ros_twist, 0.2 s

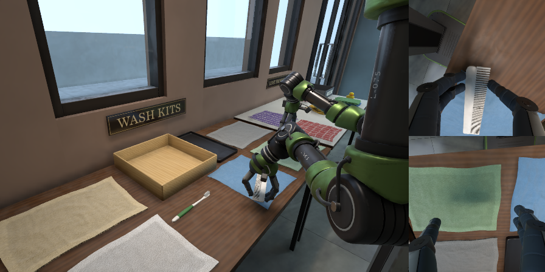R 378 -359 154, 0 0 -100, 0 100 0, 126, tips 0 -75 146, 12 74 147, -12 74 147. L 298 54 54, -1 1 -100, 93 38 -1, 36, tips 0 27 145, 12 -27 146, -12 -27 147. Base. Camera 52 669 546, 58 -71 -41, -76 -64 4

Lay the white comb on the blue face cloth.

right_twist: {linear: {x: 0.002, y: -0.001, z: -0.001}, angular: {x: 0.00, y: 0.00, z: 0.00}}
right_gripper: {position: 0.126}
right_thumb: {thumb_x: 0.000, thumb_y: 0.000, thumb_z: 0.000}
right_index: {index_x: 0.000, index_y: 0.000, index_z: 0.000}
right_middle: {middle_x: 0.000, middle_y: 0.000, middle_z: 0.000}
left_twist: {linear: {x: 0.087, y: -0.115, z: -0.002}, angular: {x: -0.03, y: 0.02, z: -0.66}}
left_gripper: {position: 0.022}
left_thumb: {thumb_x: 0.000, thumb_y: 0.000, thumb_z: 0.000}
left_index: {index_x: 0.000, index_y: 0.000, index_z: 0.000}
left_middle: {middle_x: 0.000, middle_y: 0.000, middle_z: 0.000}
cmd_vel: {linear: {x: 0.000, y: 0.000}, angular: {z: 0.00}}
